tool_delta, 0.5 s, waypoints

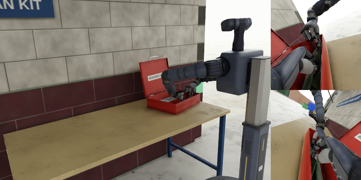R 481 590 1942, -26 92 -30, -81 -38 -46, 0, tips 15 41 125, 22 55 126, 7 45 63, -10 43 56, -22 42 51. L 417 633 1903, 38 91 19, -41 35 -84, 0, tips 16 -38 125, 17 -54 126, 7 -45 63, -10 -43 56, -22 -42 51. Base. Camera 697, -1 25 97, 100 4 0

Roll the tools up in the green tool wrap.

R501499500500500500501t502519493i497481492m500500500r500500500l500500500 L505502507496505503500t501480492i504521491m500500500r500500500l501500500 B500500499
